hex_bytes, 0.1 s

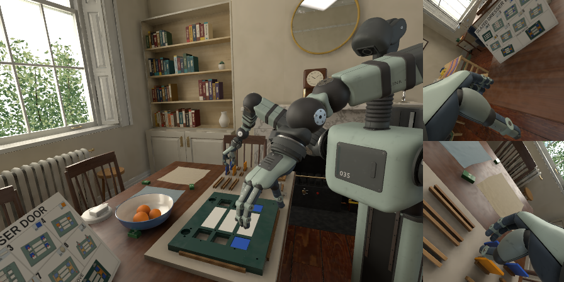R 82 432 1239, 9 100 -4, -91 9 39, 17, tips 13 24 104, 20 54 105, 5 55 105, -8 34 55. L 84 235 393, 0 100 0, 90 0 44, 81, tips 13 10 103, 18 -89 104, 3 -89 105, -11 -90 102. Base. Camera 539, -1 23 97, 100 6 0

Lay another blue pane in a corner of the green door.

7228878187B67FA803C85800800800800800800800800800800800800800800800800800800000800800800800800800800800800800800800800800800
